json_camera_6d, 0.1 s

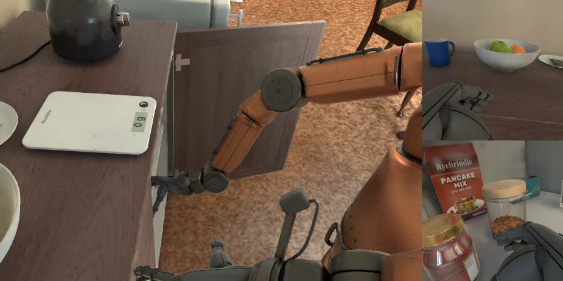R -187 168 985, -67 73 -9, -66 -54 53, 81, tips 13 -10 103, 17 89 104, 3 89 105, -11 90 102. L -37 146 441, -41 -3 91, 89 -24 39, 81, tips 13 10 103, 18 -89 104, 3 -89 105, -11 -90 102. Camera 845, 7 -74 -67
{"right": {"position": [-0.187, 0.168, 0.985], "rotation": [-0.340, -0.410, -0.846, -0.656, -0.541, 0.526], "gripper": 0.081, "thumb": [0.013, -0.010, 0.103], "index": [0.017, 0.089, 0.104], "middle": [0.003, 0.089, 0.105], "ring": [-0.011, 0.090, 0.102]}, "left": {"position": [-0.037, 0.146, 0.441], "rotation": [-0.207, -0.970, -0.126, 0.890, -0.240, 0.389], "gripper": 0.081, "thumb": [0.013, 0.010, 0.103], "index": [0.018, -0.089, 0.104], "middle": [0.003, -0.089, 0.105], "ring": [-0.011, -0.090, 0.102]}}

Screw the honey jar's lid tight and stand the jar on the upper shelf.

{"right": {"position": [-0.209, 0.188, 0.977], "rotation": [-0.341, -0.411, -0.846, -0.655, -0.541, 0.527], "gripper": 0.081, "thumb": [0.013, -0.010, 0.104], "index": [0.017, 0.089, 0.105], "middle": [0.003, 0.089, 0.105], "ring": [-0.011, 0.090, 0.102]}, "left": {"position": [-0.037, 0.146, 0.441], "rotation": [-0.206, -0.970, -0.126, 0.890, -0.239, 0.389], "gripper": 0.081, "thumb": [0.013, 0.010, 0.103], "index": [0.018, -0.089, 0.104], "middle": [0.003, -0.089, 0.105], "ring": [-0.011, -0.090, 0.102]}}
